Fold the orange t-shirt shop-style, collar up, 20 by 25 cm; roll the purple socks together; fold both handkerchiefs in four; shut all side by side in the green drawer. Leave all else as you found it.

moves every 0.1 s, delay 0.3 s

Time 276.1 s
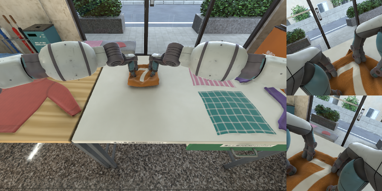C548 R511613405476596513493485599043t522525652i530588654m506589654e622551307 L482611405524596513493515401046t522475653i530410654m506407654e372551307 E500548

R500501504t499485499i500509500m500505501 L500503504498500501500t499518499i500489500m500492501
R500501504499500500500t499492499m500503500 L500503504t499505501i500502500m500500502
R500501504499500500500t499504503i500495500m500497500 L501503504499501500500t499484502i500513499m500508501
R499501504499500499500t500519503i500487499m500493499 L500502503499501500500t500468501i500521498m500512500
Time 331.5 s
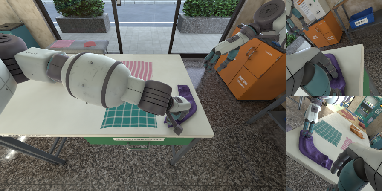C548 R592587374500600500400500497031t521532653i530583655m506584654e652535275 L534614316504600503419505441030t521468653i530416654m506417654e398543322 E500548

hold
L501504500t500496500i500503500m500503500
L501504501t500495500i500504500m500504500
L502504502t500495500i500504500m500504500
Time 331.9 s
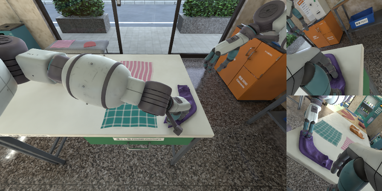C548 R592587374500600500400500497031t521532653i530583655m506584654e652535275 L534614316504600504419506441030t521468653i530417654m506417654e398543322 E500548

Lt500495500i500504500m500504500
L502504501t500496500i500504500m500504501
L502504501t500496500i500504500
L501504501t500496500i500504500m500504500
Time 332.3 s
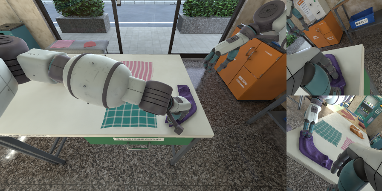C548 R592587374500600500400500497031t521532653i530583655m506584654e652535275 L534614316504600504419506441022t521463653i530421654m506421654e398543323 E500548

L501504501499500500500t500496500i500504500m500504500
L501504502t500496500i500504500m500504500
L501504502t500496500i500504500m500504501
L501504501t500496500i500504500m500504501
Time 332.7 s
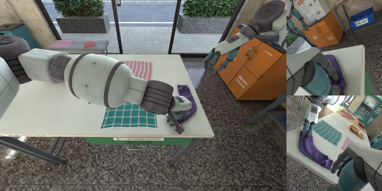C548 R592587374500600500400500497031t521532653i530583655m506584654e652535275 L535614317504600504419506441013t521458653i530425654m506426654e399543323 E500548

Lt500495500i500504500m500504501
L500504500t500495500i500504500m500504500
Lt500495500i500505500m500505500
Lt500494500i500505500m500505500
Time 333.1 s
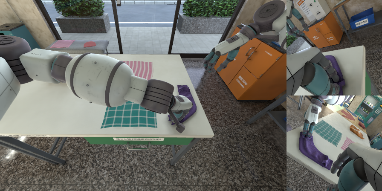C548 R592587374500600500400500497031t521532653i530583655m506584654e652535275 L536614318505600504419506441004t521454653i530430654m506431654e400544323 E500548

Lt500493500i500506500
Lt500494499i500504499
Lt501485494i500510496m500504498
Lt503472489i499518492m500509496
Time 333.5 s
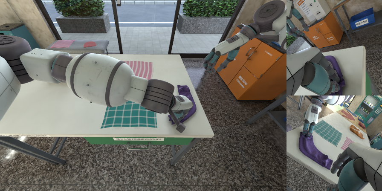C548 R592587374500600500400500497031t521532653i530583655m506584654e652535275 L536614318505600504419506441000t521451654i530433655m506436654e400544323 E500548

Lt505463483i499522489m501511494
Lt506464484m501509496
L500502501499500501500e503495501
L501498502497500505500
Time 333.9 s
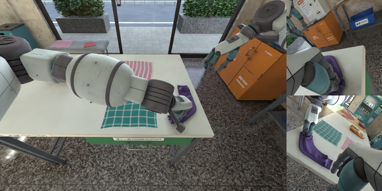C548 R592587374500600500400500497031t521532653i530583655m506584654e652535275 L536614317505600503419506441000t519448654i530438654m506441653e400544323 E500548

L502494502495500508500
L503491502494500509500
L503488503494500508500
L503488502494500508500
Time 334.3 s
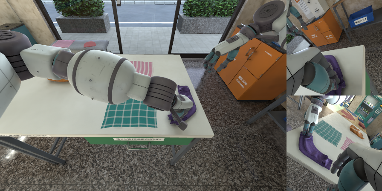C548 R592587374500600500400500497031t521532653i530583655m506584654e652535275 L536613318500600500419500441000t519446653i529436655m506440653e402541324 E500548

L502490501495500507500
L501495501497500504500
hold
L500500500t502502500i501500500m500496501
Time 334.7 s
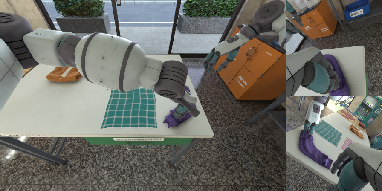C548 R592587374500600500400500497031t521532653i530583655m506584654e652535275 L537609318488599492420486442000t520446653i529436655m506440653e409532326 E500548

hold
Lt501502500i501500500m500496501
Lt501498499i500502499
Lt501493498i500505498m500501500
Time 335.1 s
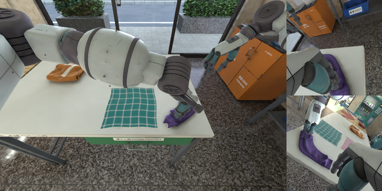C548 R592587374500600500400500497031t521532653i530583655m506584654e652535275 L537608318486599490420483442000t520447653i530435655m506439654e411530327 E500548

Lt502494498i500504498
Lt501497499i500502499m500500499
L499500500501500499500t501507499i500493500m500492500
L498499499502500497500t501518500i501485501m500484500
L498498499503500496500t501519500i501482501m500481501e490501498
L498498498503500495500t500516501i500485500m500486501
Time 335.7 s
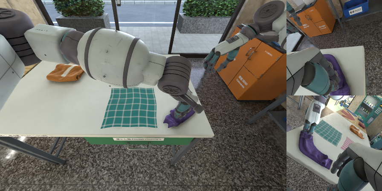C548 R592587374500600500400500497031t521532653i530583655m506584654e652535275 L537608318486599490420483442000t520448653i531435655m506436654e411530327 E500548

L498498498503500495500i499492499m500492500
L497497498504500495500
L497498498504500495500t501501500i499500500
L497499498504500495500
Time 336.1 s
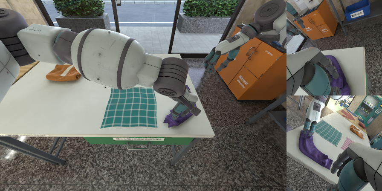C548 R592586374500600500400500497031t521532653i530583655m506584654e652534274 L536606317492599494419490442028t521466653i531418656m506418655e407530326 E500548

L497500498504500495500
L497501498503500495500
L497503498503500495500
L497505498504500495500
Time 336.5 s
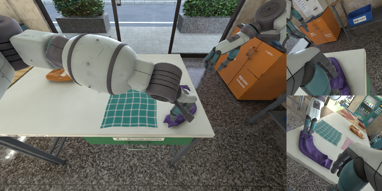C548 R592586374500600500400500497031t521532653i530583655m506584654e652534274 L535605317499600500419499441034t521469653i530415655m506414654e402533324 E500548

L497506497503500495500e489510495
L497505498502500496500e491509495
L498504499502500497500
L498504498502500498500
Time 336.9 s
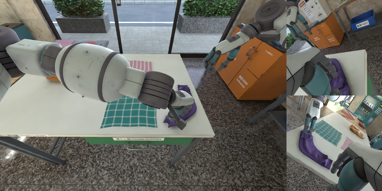C548 R592586374500600500400500497031t521532653i530583655m506584654e652534274 L534606316507600505419508442034t522469653i530415655m506414654e397538322 E500548

hold
hold
hold
L500505500
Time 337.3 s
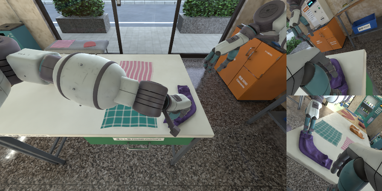C548 R592587374500600500400500497031t521532653i530583655m506584654e652535275 L534609316511599508420514442034t522469653i530415655m506414654e394543321 E500548

L500510500
L500511500
L500508500
L500506500
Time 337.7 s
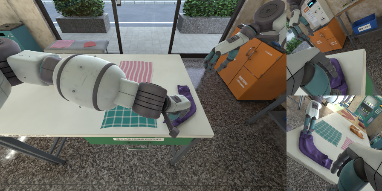C548 R592587374500600500400500497031t521532653i530583655m506584654e652535275 L534610316511599508420514442034t522469653i530415655m506414654e394544321 E500548

L500504500
L500503500
hold
hold
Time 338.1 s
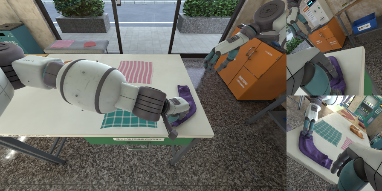C548 R592587374500600500400500497031t521532653i530583655m506584654e652535275 L534613316511599508420514442033t521469653i530415655m506414654e394547320 E500548

Li500502499
L501503501t500497500i500505500m500504500
L502503502t500494500i500506500m500507500
L503504502t500496500m500505500
L503503502t500497501i500506500m500505500
L503503502t500498501i500504500m500505500
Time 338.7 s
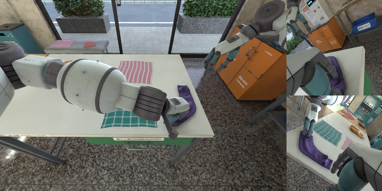C548 R592587374500600500400500497031t521532653i530583655m506584654e652535275 L534613316511599508420514442029t521467653i530418655m506416654e394547321 E500548

L503503503t500497500
L503504503i500503499m500501499e502500501
Lt501492498i500507498m500502499
Lt500501500i500501500m500499500
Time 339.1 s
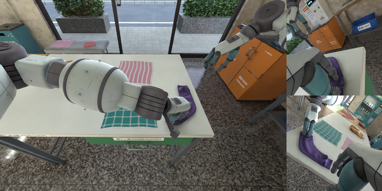C548 R592587374500600500400500497031t521532653i530583655m506584654e652535275 L535613317511599508420514442018t521462653i530424655m506423655e395547321 E500548

L501503501t501497499i500502499m500501500
Lt501494499i500504499m500503500
Lt501491498i500506498m500503499
hold
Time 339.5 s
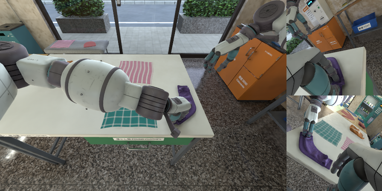C548 R592587374500600500400500497031t521532653i530583655m506584654e652535275 L536614317511599508420514442010t521457652i530428654m506425654e396547321 E500548

Lt499507502i500494501m500497501
Lt499509503i500492502m500496502
Lt500510503i500492502
Lt500509502i500495501m500498502
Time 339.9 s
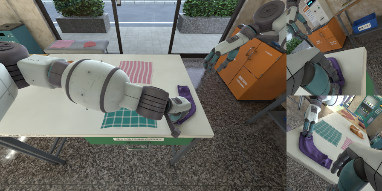C548 R592587374500600500400500497031t521532653i530583655m506584654e652535275 L536614317511599509420514442003t522452651i530430653m506427653e396547321 E500548

hold
Lm500499501
Lt500507501i500501500
Li500503500
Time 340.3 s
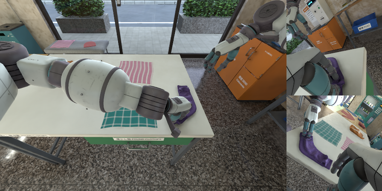C548 R592587374500600500400500497031t521532653i530583655m506584654e652535275 L536614317512599509420514442014t521458653i530422655m506424655e396547321 E500548

hold
Lt501506502
Lt501505502m500499500
Lt501505501i500502499m500502499
L500504501t500498500i500506499m500506499
L501505501t500495500i500506500
L502505502m500505500
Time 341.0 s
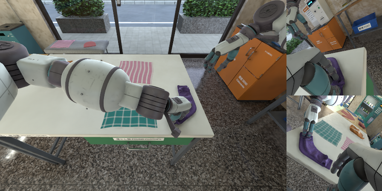C548 R592587374500600500400500497031t521532653i530583655m506584654e652535275 L536614317511599509420514442015t521460654i530424655m506424655e396547321 E500548

L502504502t500495500i500505500m500505500
L503504502t500495500i500506500m500505500
L503505502t500495500i500506500m500505500
Lt501494500i500507499m500505500
